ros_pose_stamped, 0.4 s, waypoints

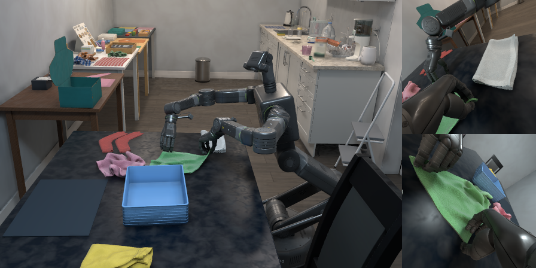R 602 95 778, 11 8 -99, -1 100 8, 29, tips 15 25 124, 21 68 125, 4 69 125, -12 69 122, -28 71 109. L 394 160 802, -8 -15 -99, -71 70 -4, 1, tips 15 -40 123, 20 -57 125, 4 -56 124, -12 -51 122, -28 -53 109. Base. Camera 481 2012 1632, -2 -93 -37, -100 1 2
right_pose: {position: {x: 0.6021, y: 0.0952, z: 0.7775}, orientation: {x: -0.001, y: 0.998, z: 0.039, w: 0.056}}
right_gripper: {position: 0.0288}
right_thumb: {thumb_x: 0.0151, thumb_y: 0.0247, thumb_z: 0.1243}
right_index: {index_x: 0.0207, index_y: 0.0683, index_z: 0.1248}
right_middle: {middle_x: 0.0039, middle_y: 0.0687, middle_z: 0.1249}
right_ring: {ring_x: -0.0125, ring_y: 0.0694, ring_z: 0.1215}
right_little: {little_x: -0.0279, little_y: 0.0715, little_z: 0.1095}
left_pose: {position: {x: 0.3943, y: 0.1597, z: 0.8021}, orientation: {x: 0.384, y: -0.919, z: 0.051, w: 0.067}}
left_gripper: {position: 0.0007}
left_thumb: {thumb_x: 0.0150, thumb_y: -0.0404, thumb_z: 0.1235}
left_index: {index_x: 0.0202, index_y: -0.0567, index_z: 0.1255}
left_middle: {middle_x: 0.0037, middle_y: -0.0555, middle_z: 0.1242}
left_ring: {ring_x: -0.0123, ring_y: -0.0509, ring_z: 0.1216}
left_little: {little_x: -0.0280, little_y: -0.0527, little_z: 0.1093}
base: {forward: 0.0000, left: 0.0000, turn_left: 0.000}

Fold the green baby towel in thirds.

right_pose: {position: {x: 0.6020, y: 0.0958, z: 0.7728}, orientation: {x: 0.000, y: 0.998, z: 0.039, w: 0.057}}
right_gripper: {position: 0.0132}
right_thumb: {thumb_x: 0.0164, thumb_y: 0.0398, thumb_z: 0.1204}
right_index: {index_x: 0.0206, index_y: 0.0621, index_z: 0.1234}
right_middle: {middle_x: 0.0039, middle_y: 0.0649, middle_z: 0.1239}
right_ring: {ring_x: -0.0125, ring_y: 0.0644, ring_z: 0.1215}
right_little: {little_x: -0.0279, little_y: 0.0665, little_z: 0.1095}
left_gripper: {position: 0.0000}
left_thumb: {thumb_x: 0.0175, thumb_y: -0.0592, thumb_z: 0.1155}
left_index: {index_x: 0.0198, index_y: -0.0435, index_z: 0.1204}
left_middle: {middle_x: 0.0039, middle_y: -0.0525, middle_z: 0.1231}
left_little: {little_x: -0.0279, little_y: -0.0537, little_z: 0.1093}
base: {forward: -0.0004, left: 0.0001, turn_left: 0.000}
